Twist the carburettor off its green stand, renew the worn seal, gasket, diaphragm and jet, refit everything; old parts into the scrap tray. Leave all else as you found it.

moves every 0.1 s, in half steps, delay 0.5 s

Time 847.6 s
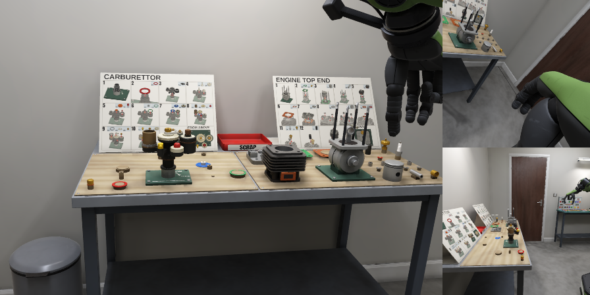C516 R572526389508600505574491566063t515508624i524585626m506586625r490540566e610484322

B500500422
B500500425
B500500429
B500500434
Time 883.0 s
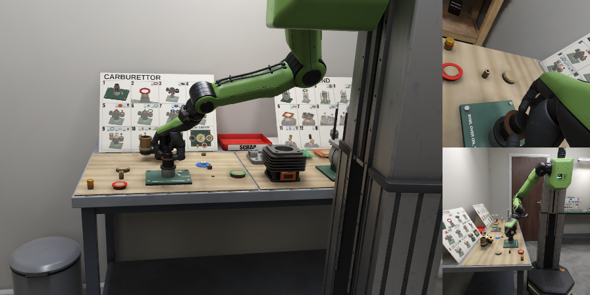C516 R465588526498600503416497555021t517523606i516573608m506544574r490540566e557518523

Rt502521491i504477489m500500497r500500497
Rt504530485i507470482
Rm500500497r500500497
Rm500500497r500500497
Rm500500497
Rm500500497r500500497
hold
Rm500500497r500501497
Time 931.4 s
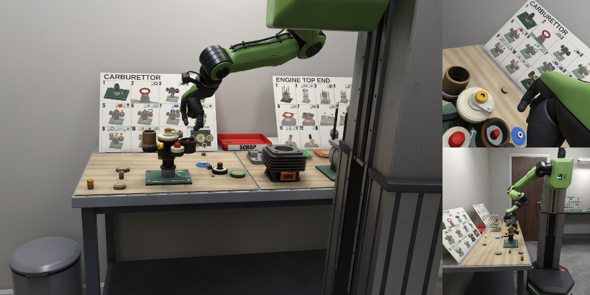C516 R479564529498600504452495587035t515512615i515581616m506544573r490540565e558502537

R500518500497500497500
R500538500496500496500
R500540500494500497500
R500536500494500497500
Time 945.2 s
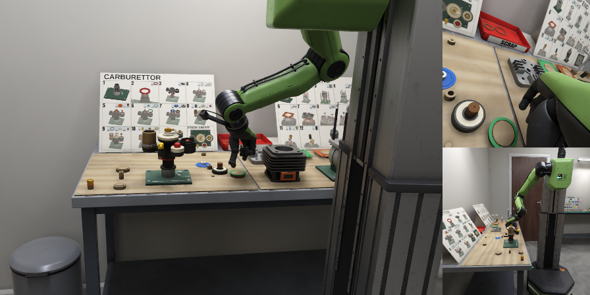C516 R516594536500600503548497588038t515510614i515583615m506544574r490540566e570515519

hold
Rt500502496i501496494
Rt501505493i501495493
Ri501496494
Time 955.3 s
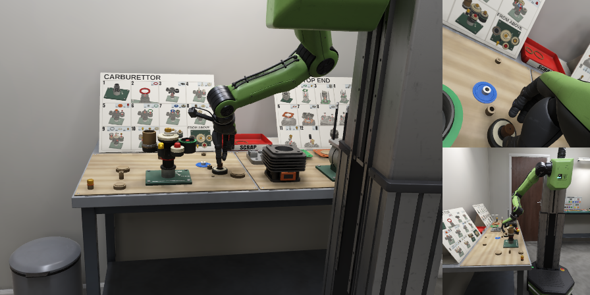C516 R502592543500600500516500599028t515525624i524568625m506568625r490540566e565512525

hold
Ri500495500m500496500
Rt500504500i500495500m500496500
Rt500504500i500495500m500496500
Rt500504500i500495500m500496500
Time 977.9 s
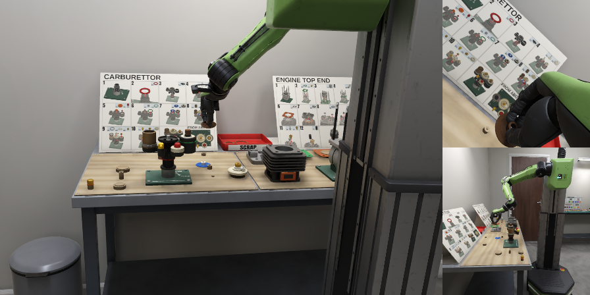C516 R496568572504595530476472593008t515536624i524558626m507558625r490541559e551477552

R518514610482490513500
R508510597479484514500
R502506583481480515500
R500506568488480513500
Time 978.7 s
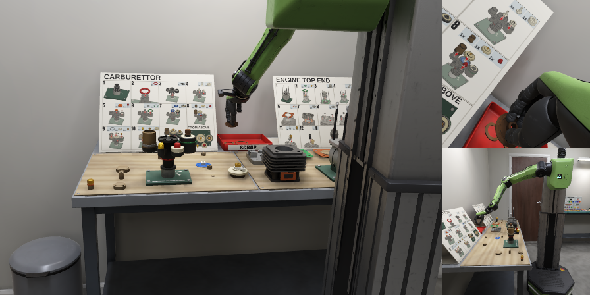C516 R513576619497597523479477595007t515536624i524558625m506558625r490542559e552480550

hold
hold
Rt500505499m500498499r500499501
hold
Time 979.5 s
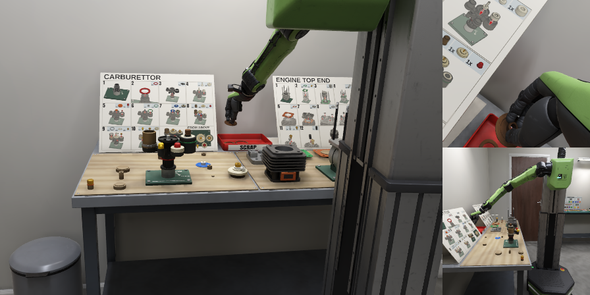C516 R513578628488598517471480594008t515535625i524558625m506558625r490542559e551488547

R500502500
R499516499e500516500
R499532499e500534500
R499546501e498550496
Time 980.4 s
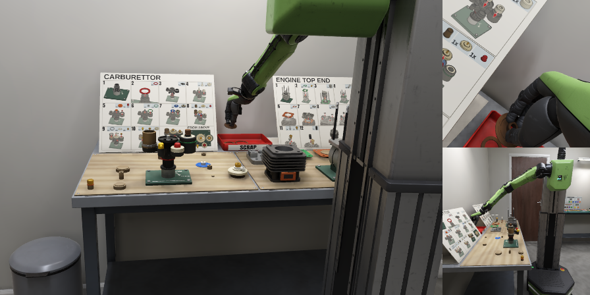C516 R512582628488598518471480593008t515535625i524558625m506558625r490541560e551495547

hold
hold
R500498497
hold
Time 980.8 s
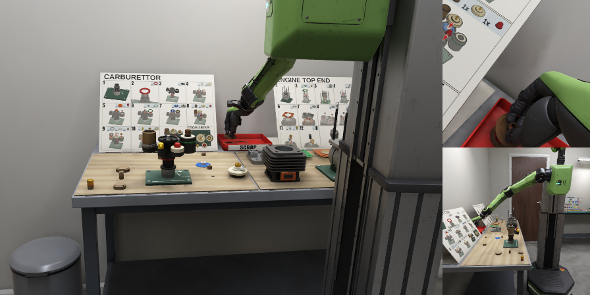C516 R513593628488598518471479593008t515535625i524558625m506558625r490541560e551505547

hold
Rt500504499i499498500
Rt500502500i500499500m500499500
Rt500499500i500501500m500501500
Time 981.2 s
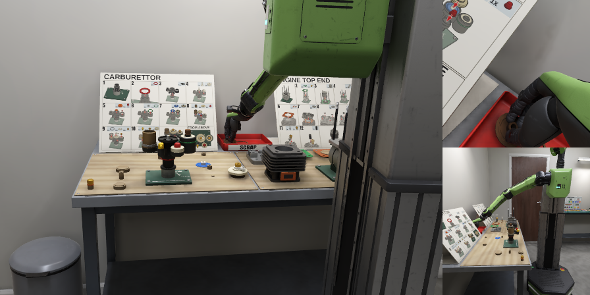C516 R512596628488598517471480594008t515535625i524558625m506558625r490541560e551506548

Rt500498500i500502500m500502500
Rt500497500i500504500m500504500
Rt500496500i500505500m500504500
Rt500494500i500505500m500505500r500499502
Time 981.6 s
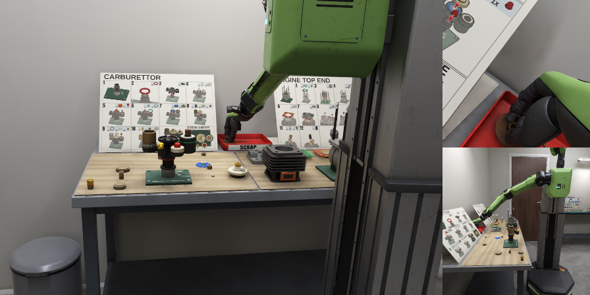C516 R512596628488598517471480594008t515535625i524558626m506558625r490541560e551506548

Rt500496499r500499504
Rr500499504
Rr500500503
Rr500500502
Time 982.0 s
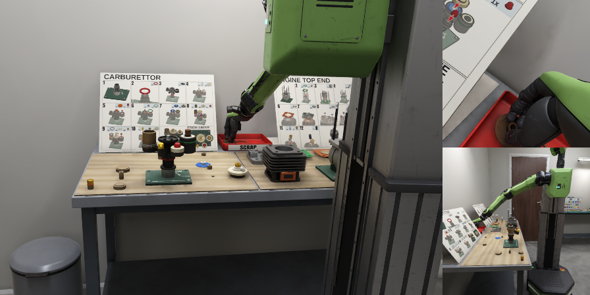C516 R512596628488598517471480594015t515532625i524562626m506562625r490541560e551506548

hold
hold
R500496500
R500484500e500486500
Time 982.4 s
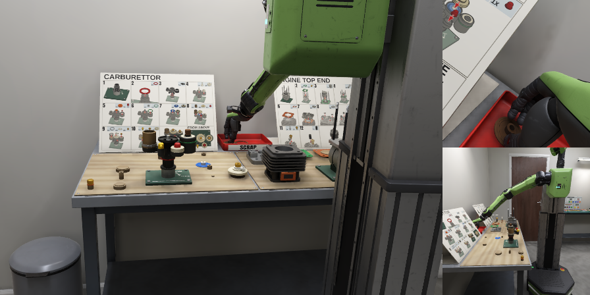C516 R512596628488598517471480594022t515528624i524565626m506565625r490540564e551506548

R499468499e499470499
R499454499e501454501
R500446497e502442507
R501448499e500446506
R501454499e500454500
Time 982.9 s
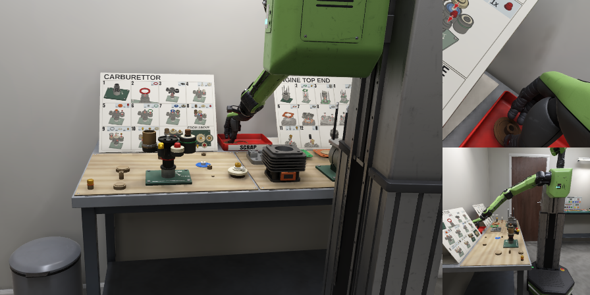C516 R512593628488598517471480594022t515528624i524565626m506565625r490540566e551505548

R501460499e500462497
R500470500e500476492
R500486500e498492493
Re500500497
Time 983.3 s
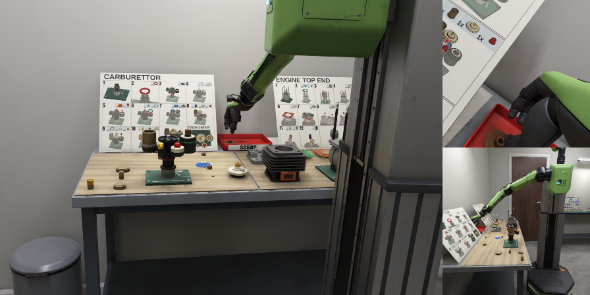C516 R512584628488598517471480594022t515528624i524565626m506565625r490540566e551493549

R500500500
hold
hold
R498498476503506494500i500501499m501501500
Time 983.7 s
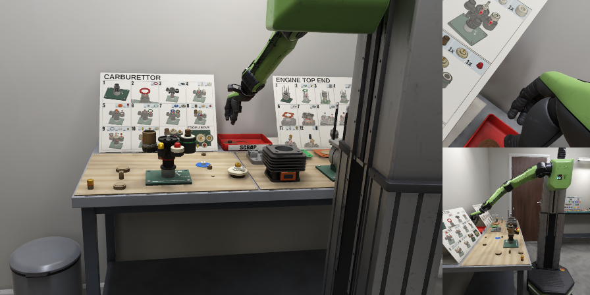C516 R512577628488598517471480594022t515528624i524565626m506565625r490540566e551487548

R498498449504514490500
R500498426509518487500i500501500
R501496411514518485500
R497498397515514487500
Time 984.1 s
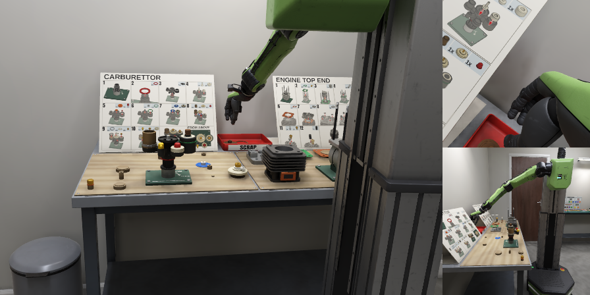C516 R512577628488598517471480594022t515528624i524565626m506565625r490540566e551487548

R493500390511508485500
R485504402502494486500
R477510416492482485500
R464514421485470484500
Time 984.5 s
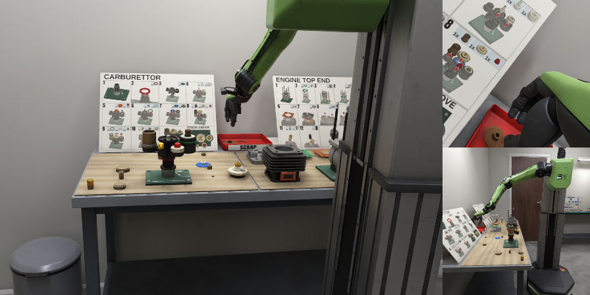C516 R512577614499597525480476595023t515528624i524566625m507566625r490540566e552477551

R457518420481460482500
R455520425478456485500
R455518431480454489500
R457516438480454492500
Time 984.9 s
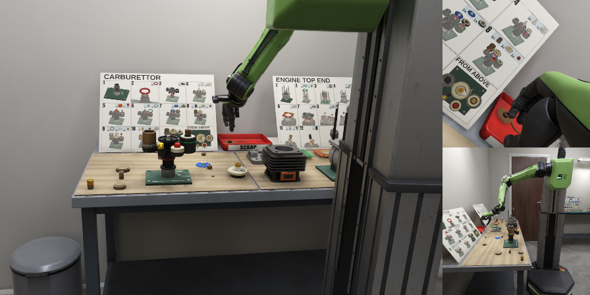C516 R509577593509596528475475593023t515528624i524566625m507566625r490540566e552476551

R461516445480454495500
R464514450480454498500
R467512456480454501500
R472510463480458504500
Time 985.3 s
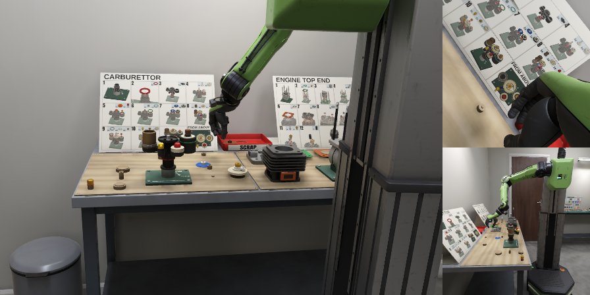C516 R500581576513598517444492583023t515528624i524566625m507566625r490540566e552476551

R479508473483464506500
R488504483489478506500
hold
hold
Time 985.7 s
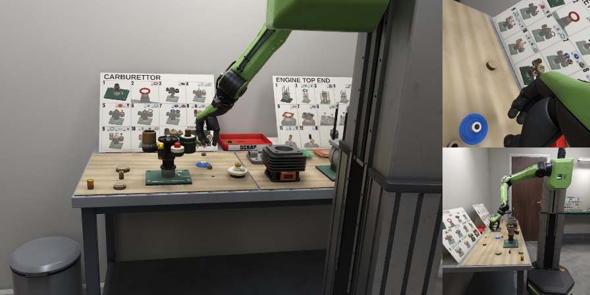C516 R491584564510599507419505558023t515528624i524566625m507566625r490540566e551476552

hold
hold
hold
R501500501
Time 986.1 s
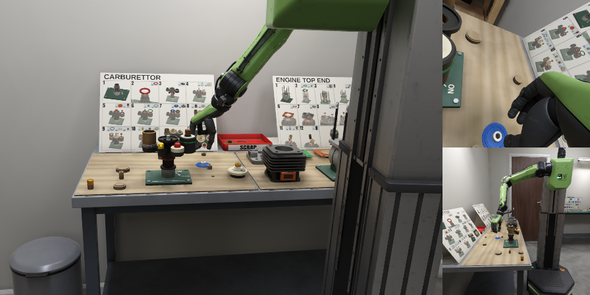C516 R488585560506600500410506542023t515528624i524566625m507566625r490540566e552477551

hold
hold
R500500500
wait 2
R501518499500500506500
R501538499502500510500
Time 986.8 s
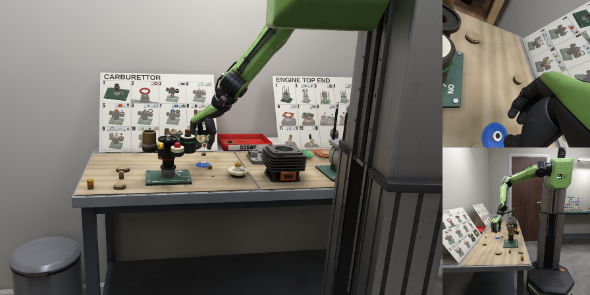C516 R489585560506600500410506543023t515528624i524566625m507566625r490540566e552477551

R503546497502500510500
R501544499500500508500
R499536499502500507500
R499528499
R499516499501500501500
hold
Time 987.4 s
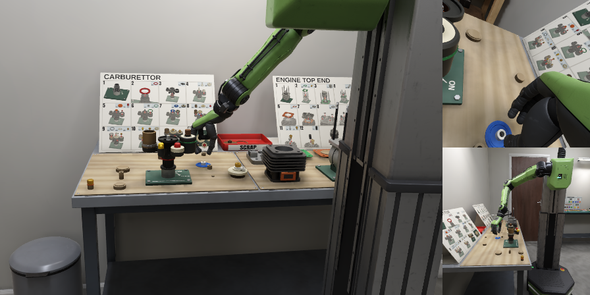C516 R489592560501600501410500543023t515528624i524566625m507566625r490540566e559489545

hold
Rt501503500i500496500m500496500
Rt501504500i500495500m500495500
Ri500495500
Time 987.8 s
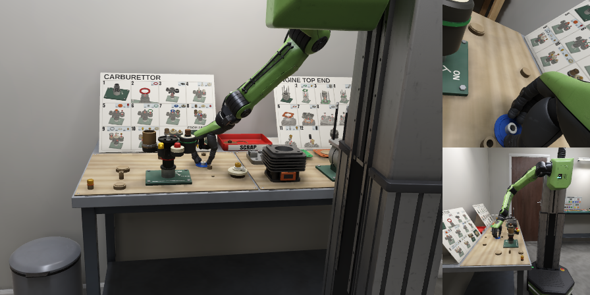C516 R489598560497600502410497543023t514528624i524566625m507566625r490540566e561497539

Rt500503500i500494500m500495500
Rt500503500i500494500m500495500
Ri499496500m499500500
Rt500503501i499501500
Rt500501500i499498499m500498499
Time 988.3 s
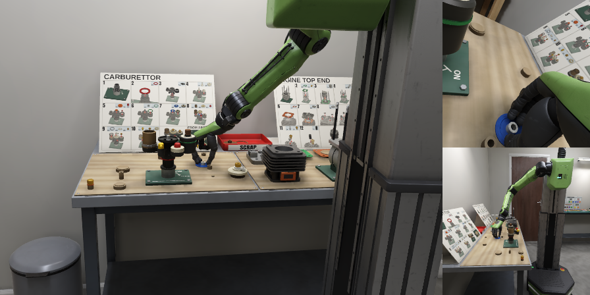C516 R489598560497600502410497543017t515531624i524562625m507562625r490540566e561497539

Rt501504499i499495499m500495499r500500498
R500496503r500500497
R500488503499500499500t501505498
R499480501500500497500i500496498r500500497
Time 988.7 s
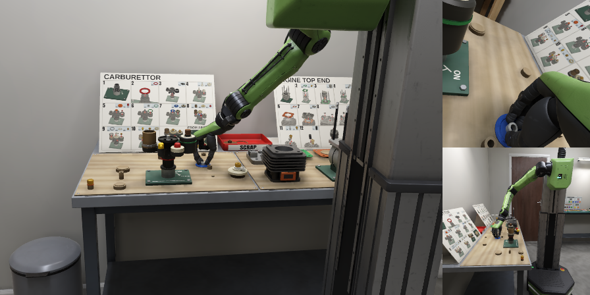C516 R489598560497600502410497543011t514534624i524558626m506560625r490540566e561497539

R499476499498500496500i500496499r500500497
R499472499497500497500
R500474500496500496500
R500484500r500501499
hold
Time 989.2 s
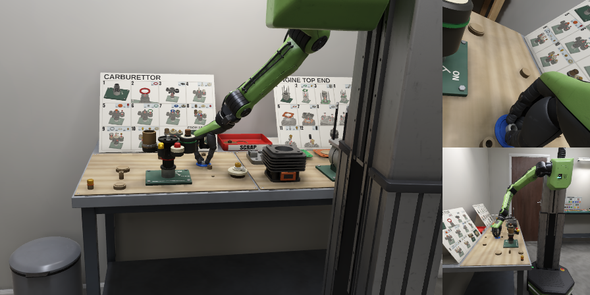C516 R489596560498600502410498543008t515534624i523556626m506557625r490540563e561494541

hold
hold
R491482489501508496500
R482460478504516493500
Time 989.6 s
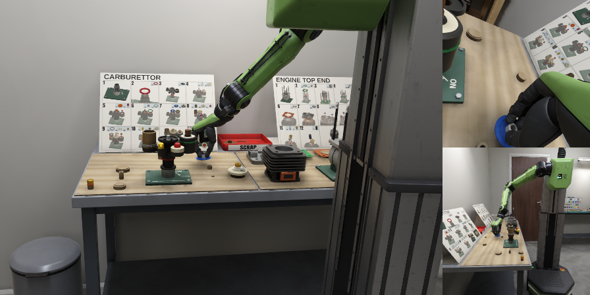C516 R489591560501600500410501543007t515534624i524556626m506557625r490540560e558487546

R475446466508526494500
R473436459513534498500
R471424452517536502500
R471416449519536509500
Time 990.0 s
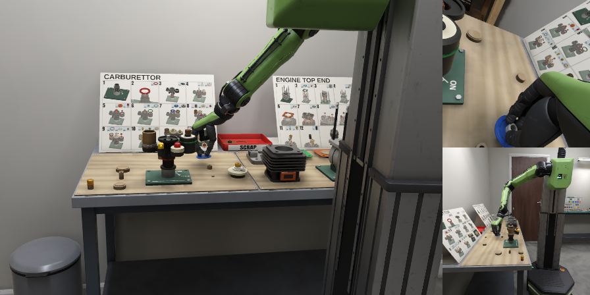C516 R488589559502600500411502545007t515534624i524556626m506557625r490541559e557485547

R468410446516532512500
R467408445512524517500
R465418446505516518500
R467436450498512517500
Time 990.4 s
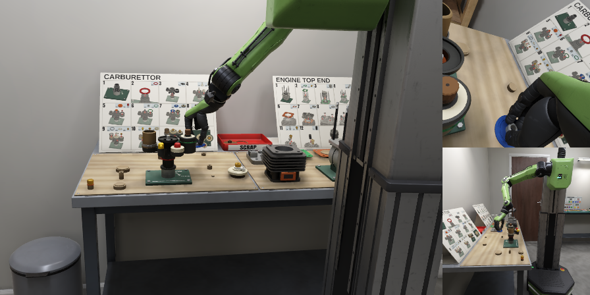C516 R482575551504600508423498564007t515534624i524556626m506557625r490541559e550477551

R469472457492512512500
R467508462487516505500
R465532462483522498500
R463542460481524494500
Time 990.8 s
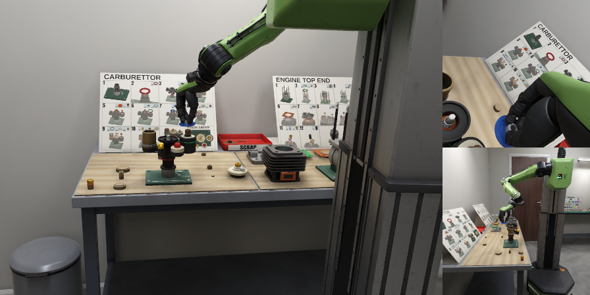C516 R475556539495599516438484577007t515534624i524556626m506557625r490541559e548480551

R475544471487508493500
R490540488494488497500
R500524500500486500500
R506508503
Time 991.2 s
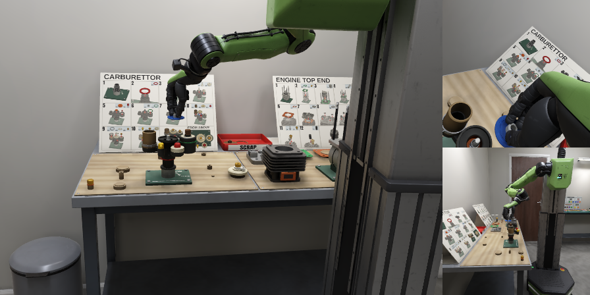C516 R468556530492599508450489586007t515534624i524556626m506557625r490541559e551506536

hold
hold
hold
hold
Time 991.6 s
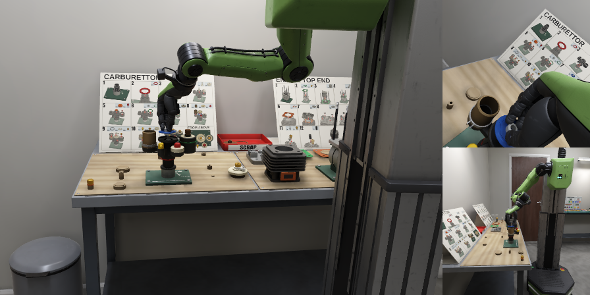C516 R464564526496600502448496585007t515534624i524556626m506557625r490541559e550515528

R500506503501492501500
R500512503503484503500
R500514500501484501500
R500514500501488501500
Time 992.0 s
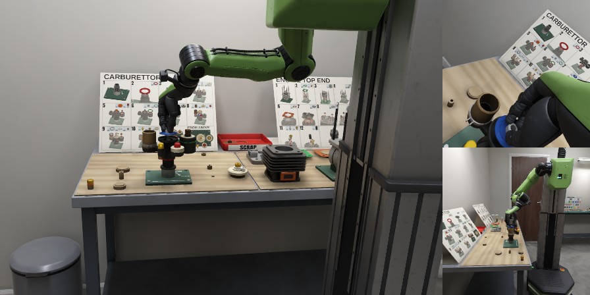C516 R464564526496600502448496585007t515534624i524556626m506557625r490541559e551515528

R500516500500490500500
R500514500500492500500
R500508500500494500500
Rt500505499
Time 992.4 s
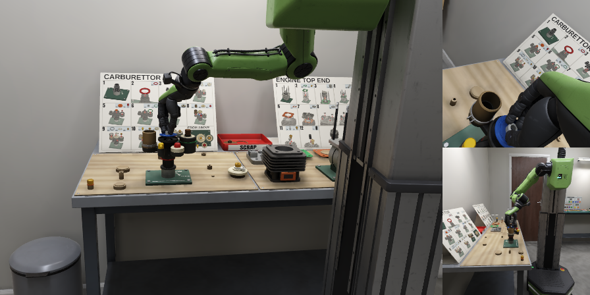C516 R464566526495600502440495580007t515534624i524556626m506557625r490541559e553513530

hold
hold
Rt500502500i500498500m500499500
Rt500500499i500499500m500499500
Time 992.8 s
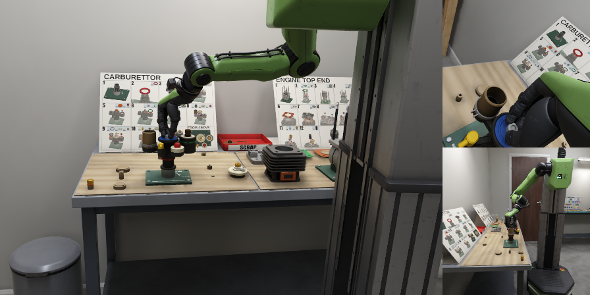C516 R464568526494600502435495576007t515534624i524555626m506557625r490541559e554512530

Rt500498500i500501500m500501500
Rt500497500i500503500m500503500
Rt500496500i500505500m500505500
Rt500492500i499510499m500508500r500500502
R500500500t500491501r500499504
Rt500492501r500499505
Rt500493501i500502500r500499504
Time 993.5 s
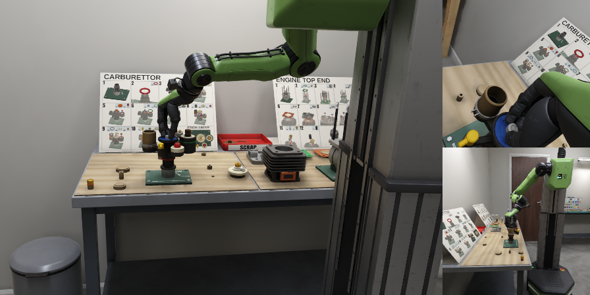C516 R464568526494600502435495576009t515532624i524556626m506557625r490541559e554512530

Rt501494501m500501500
R500490500503500500500
R500470500506502500500r500500501
R499456499510502498500
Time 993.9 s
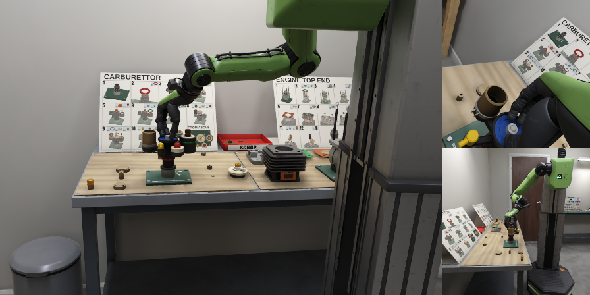C516 R464568526494600502435495576024t515527624i524566625m506565625r490541562e554512530

R498454496510500498500t500504500
R500466497507500498500t499506500
R500484500t499506500
hold
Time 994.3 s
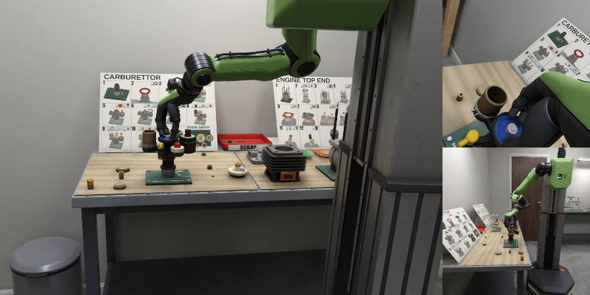C516 R465567526495600503435495576030t515522624i524567625m506566625r490540565e553511531

hold
hold
R524500506501504501500t500492500i500508500m500508500
R550500514500512503500t500483500i500517500m500517500
